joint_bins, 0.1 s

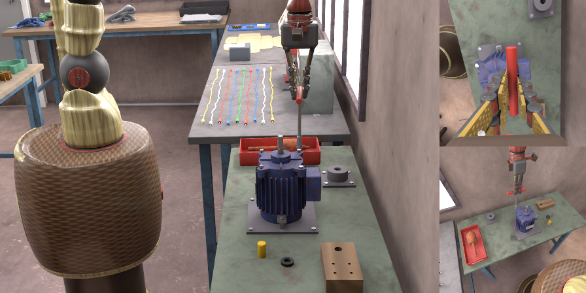R joints 11 8 26 88 0 58 -82, 585 -109 351, 0 0 -100, 94 -33 0, 13. Torso joints 258. Base. Camera 153 -1464 796, 14 91 -39, 98 -18 -5

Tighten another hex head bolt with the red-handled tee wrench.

128 128 128 128 128 128 87 0 128 128 128 128
